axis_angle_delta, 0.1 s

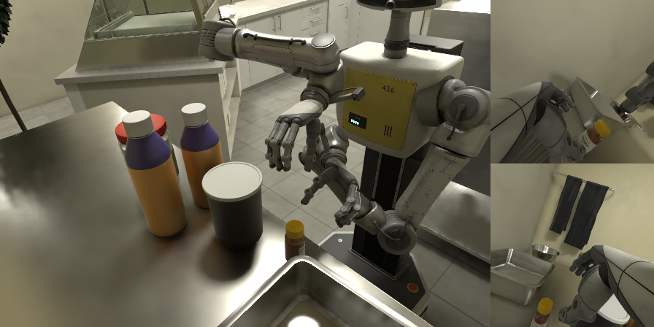R 558 89 211, 47 33 -82, 87 -1 50, 74, tips 11 6 134, 25 96 135, 6 96 135, -11 97 132. L 513 125 86, 96 9 -26, 9 -100 0, 74, tips 11 -6 134, 25 -96 136, 7 -96 135, -11 -97 132. Camera 976 470 610, -49 -66 -57, -76 64 -9

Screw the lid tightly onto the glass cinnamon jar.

done
